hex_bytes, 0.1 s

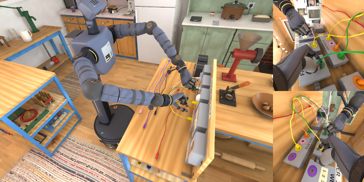R 244 658 509, 76 57 -31, 38 0 92, 12, tips 15 28 124, 15 65 125, 6 44 74, -10 40 66, -21 39 60. L 335 657 665, 75 60 -28, 35 1 94, 2, tips 15 -34 125, 17 -57 126, 7 -45 64, -10 -43 56, -22 -42 51. Base. Camera 1691, -5 70 71, 100 7 0

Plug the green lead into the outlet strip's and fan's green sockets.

800800800800800800E178008008008008008008008008008008008008008008007F7805810800800800FFF800800800800800800800800800800800800800800800800800800
